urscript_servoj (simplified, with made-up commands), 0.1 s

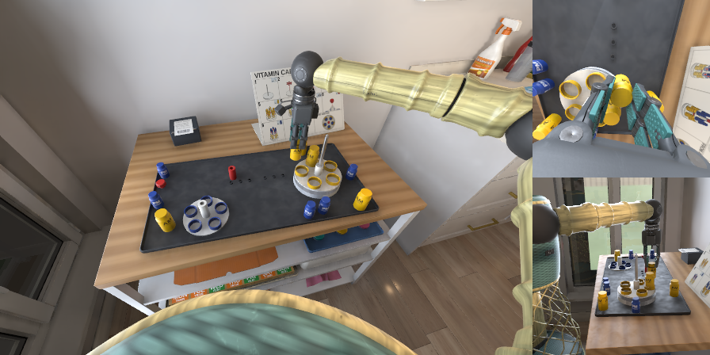R joints 102 20 86 94 101 88 -32, 735 91 944, 2 1 -100, 96 27 2, 31. Torso joints 523. Camera 128 23 1373, 67 20 -71, 29 -96 0
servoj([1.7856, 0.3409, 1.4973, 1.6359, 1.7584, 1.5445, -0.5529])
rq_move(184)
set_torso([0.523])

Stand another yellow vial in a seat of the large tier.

servoj([1.8030, 0.3950, 1.4959, 1.7364, 1.7854, 1.5491, -0.4123])
rq_move(204)
set_torso([0.522])
